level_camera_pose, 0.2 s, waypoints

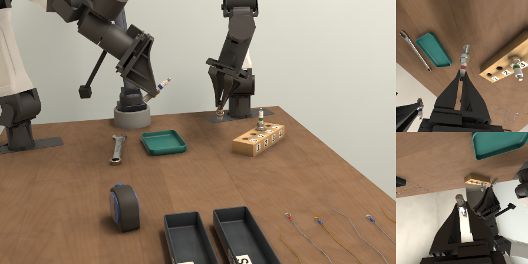R -106 268 1076, 80 60 2, -8 7 99, 18. L 45 334 1197, -35 91 -23, 90 27 -34, 10. Camera 1234, -1 32 95, 100 3 0
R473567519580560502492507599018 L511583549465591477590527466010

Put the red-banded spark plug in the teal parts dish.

R468562520587550502494505600008 L505585547466593488592530473000
